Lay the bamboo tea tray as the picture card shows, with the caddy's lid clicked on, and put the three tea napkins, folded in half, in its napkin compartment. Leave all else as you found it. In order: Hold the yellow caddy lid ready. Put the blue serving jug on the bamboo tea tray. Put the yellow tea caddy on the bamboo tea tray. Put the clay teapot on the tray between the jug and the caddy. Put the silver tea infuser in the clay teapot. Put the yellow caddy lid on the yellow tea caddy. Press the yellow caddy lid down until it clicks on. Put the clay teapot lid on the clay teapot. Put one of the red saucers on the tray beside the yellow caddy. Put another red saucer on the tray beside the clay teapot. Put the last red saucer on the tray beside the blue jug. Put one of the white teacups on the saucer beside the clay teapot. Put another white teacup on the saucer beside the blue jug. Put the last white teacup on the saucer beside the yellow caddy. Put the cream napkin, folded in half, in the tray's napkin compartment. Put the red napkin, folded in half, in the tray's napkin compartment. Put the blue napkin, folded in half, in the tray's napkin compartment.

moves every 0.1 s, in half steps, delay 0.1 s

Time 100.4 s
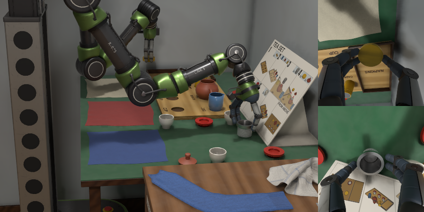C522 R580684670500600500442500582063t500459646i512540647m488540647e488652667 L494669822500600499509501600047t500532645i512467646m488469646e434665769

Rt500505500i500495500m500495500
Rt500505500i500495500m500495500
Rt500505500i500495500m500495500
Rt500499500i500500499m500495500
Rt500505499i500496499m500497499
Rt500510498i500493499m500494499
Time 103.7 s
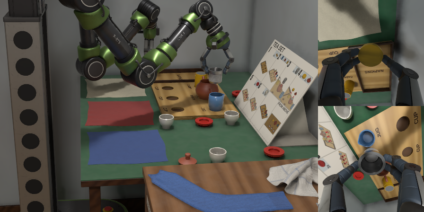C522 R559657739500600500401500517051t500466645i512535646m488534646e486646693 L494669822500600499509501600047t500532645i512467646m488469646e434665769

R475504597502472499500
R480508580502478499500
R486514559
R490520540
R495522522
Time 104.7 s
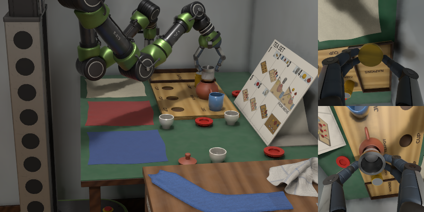C522 R555661759500600500400500500051t500466645i512535646m488534646e484643702 L494669822500600499509501600047t500532645i512467646m488469646e434665769

hold
hold
R498500497
R498502497
R500506496
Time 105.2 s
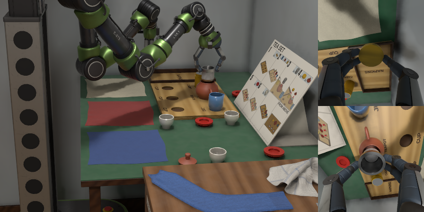C522 R555662759500600500400500500051t500466645i512535646m488534646e484643702 L494669822500600499509501600047t500534645i512468646m488471646e434665769

R500508496
R500514496
R498520497
R498526497
R498530497
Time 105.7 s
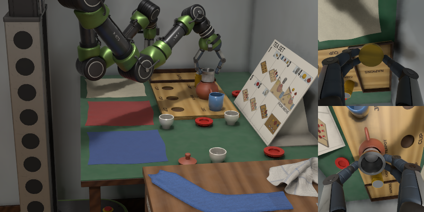C522 R555665758500600500400500500051t500466645i512535646m488534646e483644701 L494669822500600499509501600047t500534645i512468646m488471646e434665769

R499530498
R499528498
R499526498
R499522498
R498518497
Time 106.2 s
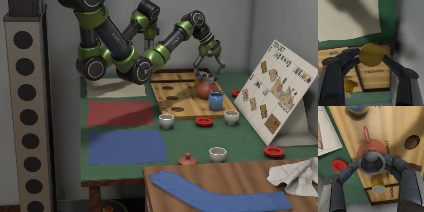C522 R555671758500600500400500500051t500466645i512535646m488534646e482645700 L494669822500600499509501600047t500534645i512468646m488471646e434665769

R498514497
R499510498
R499506498
hold
R499504498
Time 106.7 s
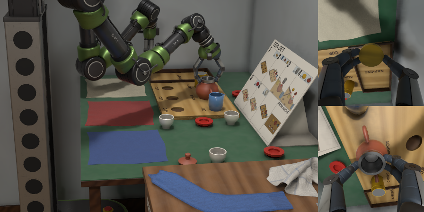C522 R555673758500600500400500500051t500466645i512535646m488534646e481646699 L494669822500600499509501600047t500534645i512468646m488471646e434665769

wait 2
R499502498t500506499i500494499m500494499
Rt500501500i500500501m500500501
R499500498t500498500i500501500m500501500
Rt500497500i500503500m500503500
Rt500496500i500503500m500503500
Rt500492500i500507500m500507500
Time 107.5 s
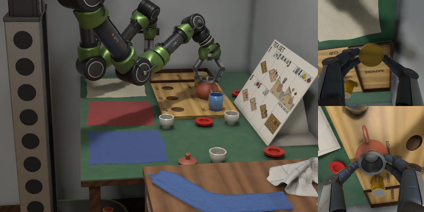C522 R555673758500600500400500500056t500464645i512537646m488536647e481646699 L494669822500600499509501600047t500534645i512468646m488471646e434665769

Rm500507500
Ri500503500m500504500
hold
Rt500499501
R498498497 Lt500485497i500513498m500508498
hold
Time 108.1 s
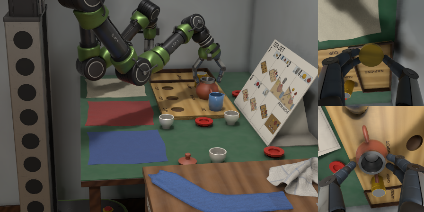C522 R555673758500600500400500500070t500456645i512543646m488543647e481646699 L494669822500600499509501600047t500534645i512468646m488471646e434665769

hold
hold
R499488498
R499476498
R499456498
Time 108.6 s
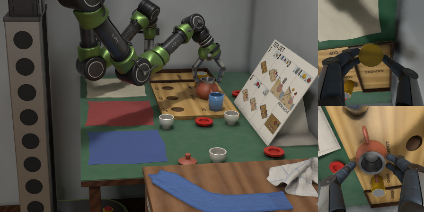C522 R555673758500600500400500500070t500456646i512543646m488543647e481646699 L494669822500600499509501600047t500533645i512467646m488470646e434665769

R498444494i500499500
R495446482500502500500t500504500i500497500m500497500
R489458462500508500500t500503500
R480472425500516500500t500504499i500497500m500497500
R473480391500524500500t500502500i500497500m500497500
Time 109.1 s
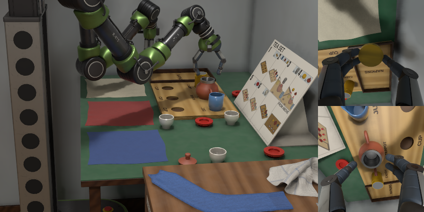C522 R554664755501600501400501502065t500458646i512541646m488541647e482645700 L494669822500600499509501600047t500533645i512467646m488470646e434665769

R469484368500528500500t500504500i500497500m500497500
R465488358501530502500t500502500i500497500m500497500
R465494358499530503500t500504500i500497500m500497500
R466498362498530501500t500502500i500497500m500497500 L502498499
R468500366498530501500t500504500i500497500m500497500 L511496495500504500500
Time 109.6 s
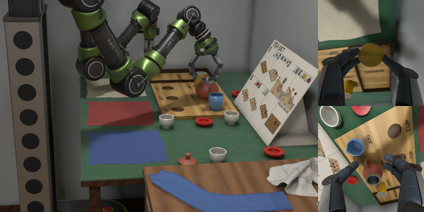C522 R548661730501600501402500521057t500463646i512537647m488537647e477653688 L494669822500600499509501600047t500533645i512467646m488470646e434665769

R471502366498530501500t500502500i500497500m500497500 L528494489500510500500
R471502366498528501500t500504500i500497500m500497500 L555490479502520499500
R470504369498528501500t500501500 L580484470502528499500
R470506369498528501500t500504499i500497499m500497499 L599482462502534499500
R470506369498528501500t500501500i500499500m500499500 L606482458500538500500
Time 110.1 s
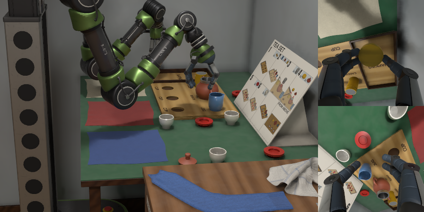C522 R543662704501600501408500540050t500466646i512533647m488533647e470659675 L504667819500600500519500598047t500533645i512467646m488470646e438665771

R472508368498528501500t500504500i500497500m500497500 L605488456500538500500
R470508369500528500500t500501500 L599490455499536498500
R471510371500528500500t500504500i500497500m500497500 L594494451501534497500
R471510371500526500500t500501500 L591496446501534497500
R471510371497526499500t500504500i500498500m500497500 L589498442499534498500
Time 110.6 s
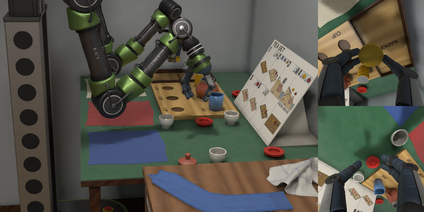C522 R538663678501600501418500557042t500471645i512530646m488530646e461663665 L524666810500600500543500590047t500533645i512467646m488470646e451663774

R472512373497526499500t500501500i500498500m500498500 L587498439499536498500
R474512371497526499500t500504500i500497500m500497500 L583498441499534498500
R475514373498524501500t500499500i500498500 L577498443499532498500
R475518373498524501500t500499500m500499500 L571500447499528498500
R475524376498522501500t500499500i500501500 L561500451499524498500
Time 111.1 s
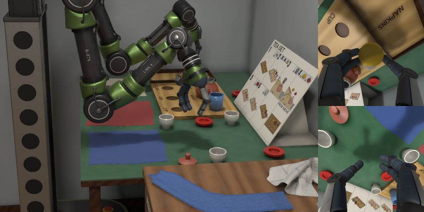C522 R533666652501600501429500570037t500473645i512527646m488527646e454664659 L541665799500600500563500578047t500533645i512467646m488470645e461660773

R476530375497522499500i500499500m500499500 L550500460499518498500
R476534375499522498500i500501500m500500501 L538502471499512498500
R478538378499520498500t500504500i500497500m500497500 L526510481
R479538387499520498500t500501500i500498500m500499500 L518516488
R482532409498516501500t500504499i500496500m500496499 L510520493
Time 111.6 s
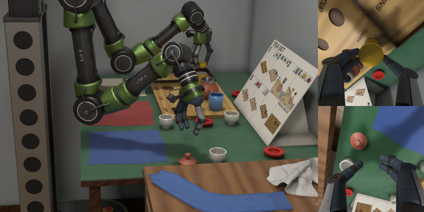C522 R529673628501600501440500580034t500474645i512526646m488525647e448665656 L551667792500600500570500571047t500533645i512467646m488470645e467658771

R485524433t500499500i500500501m500501500 L503516498
R492512462497506499500m500501500 L500510500
R495506482i500501500m500501500
L498502501
hold
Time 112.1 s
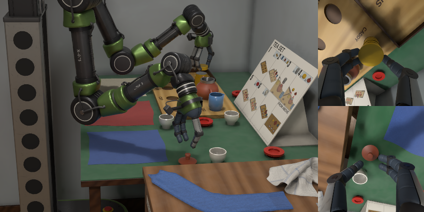C522 R527677617501600500445500584034t500474645i512525647m488525646e447665656 L552669791500600499571500571047t500533645i512467646m488470645e466659771

R499498498500500500500
hold
hold
R498500501 L498500501
L498504501
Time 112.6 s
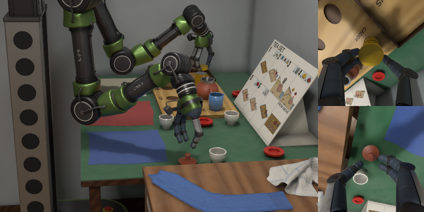C522 R527677617501600500445500584034t500474645i512525647m488525646e447665656 L552669791500600499571500571047t500533645i512467646m488470645e466659771

L498512501
R498498501 L498516501
L500518500
L500518500t500485496i500514497m500507499
L497518499
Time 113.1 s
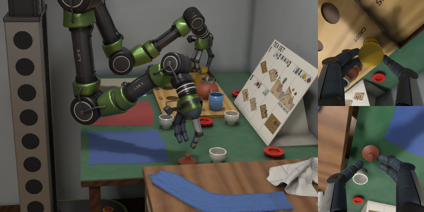C522 R527677617501600500445500584034t500474645i512525647m488525646e447665656 L552672791500600499570500571047t500533645i512467646m488470645e465659771

L497518499
L497516499
L498512501
L498510501
L498512501
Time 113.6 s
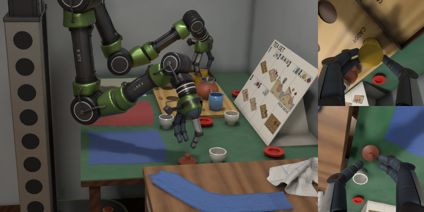C522 R527677617501600500445500584034t500474645i512525647m488525646e447665656 L552675791501600500571500571047t500532645i512466646m488470646e463660771

L497512499501500502500
hold
hold
hold
L498510501t500484496i500518495m500511498
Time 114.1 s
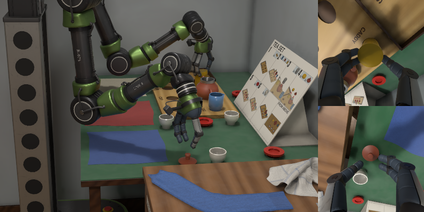C522 R527677617501600500445500584034t500474645i512525647m488525646e447665656 L552675791501600500570499571046t500531644i512466646m488469646e463660771

Lt500475492i500525493m500519496
L497512499t500474491i500526492m500520495
L497514499
Lt500475492i500527492
L497516499
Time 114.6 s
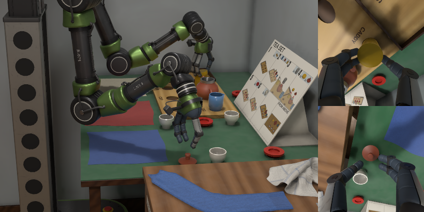C522 R527677617501600500445500584034t500474645i512525647m488525646e447665656 L552676791501600501570499571045t500530643i512466646m488470646e463660771

hold
L497518499
hold
hold
Li500525494m500521495
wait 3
L496512500
L496508500
